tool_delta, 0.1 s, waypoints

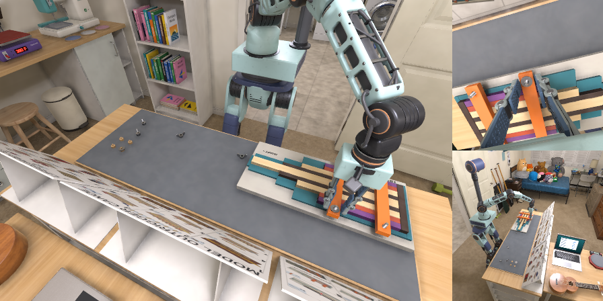R 288 516 316, 0 100 0, -92 0 40, 32. Base. Camera 610, -1 71 71, 100 1 0

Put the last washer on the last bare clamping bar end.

R501576480500500500500 B500499500
